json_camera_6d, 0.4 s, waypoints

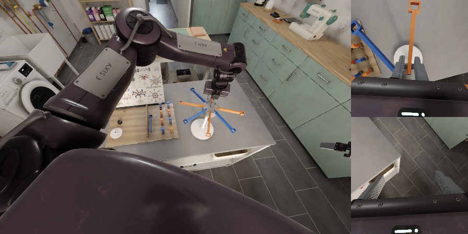R 570 117 382, 40 12 91, 86 29 -42, 110. L 198 -101 642, 5 32 95, 97 19 -12, 20. Base. Head 22 57. Camera 1610, 0 -54 -84
{"right": {"position": [0.570, 0.117, 0.382], "rotation": [0.309, -0.951, -0.014, 0.861, 0.286, -0.420], "gripper": 0.110}, "left": {"position": [0.198, -0.101, 0.642], "rotation": [0.216, -0.929, 0.300, 0.975, 0.190, -0.116], "gripper": 0.020}, "base": [0.000, 0.000, 0.000], "head": [0.378, 0.998]}

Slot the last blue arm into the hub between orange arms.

{"right": {"position": [0.570, 0.117, 0.382], "rotation": [0.309, -0.951, -0.014, 0.861, 0.285, -0.421], "gripper": 0.110}, "left": {"position": [0.144, -0.137, 0.616], "rotation": [0.182, -0.919, 0.350, 0.981, 0.147, -0.123], "gripper": 0.015}, "base": [0.000, 0.000, 0.000], "head": [0.381, 0.999]}
